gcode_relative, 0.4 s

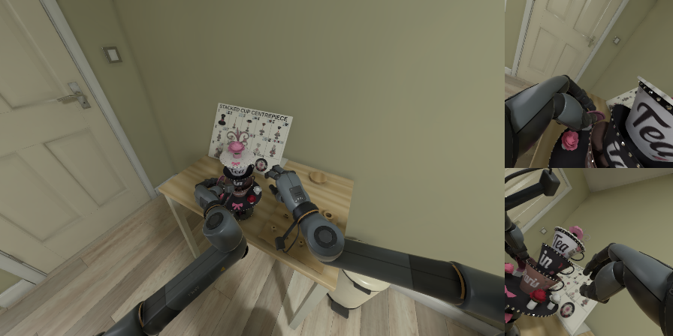R 512 -112 937, 83 23 -51, 49 14 86, 20, tips 17 29 124, 25 65 125, 6 65 125, -13 40 66. L 571 64 894, 87 -34 -34, -37 -93 -1, 1, tips 17 -36 123, 24 -54 125, 6 -53 125, -13 -42 57. Base. Head -6 39. Camera 135 -10 1299, 78 -9 -62, -11 -99 0

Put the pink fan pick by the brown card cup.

T1 G91 G1 X0.0 Y0.0 Z0.0 A0.0 B0.0 C0.0 S19.9
T2 G91 G1 X0.0 Y0.0 Z0.0 A0.0 B0.0 C0.0 S13.7
T2 M100 (thumb) -0.1 6.0 0.4
T2 M100 (index) 1.1 -6.6 0.3
T2 M100 (middle) 0.0 -7.6 0.4
T2 M100 (ring) 0.0 0.5 5.0
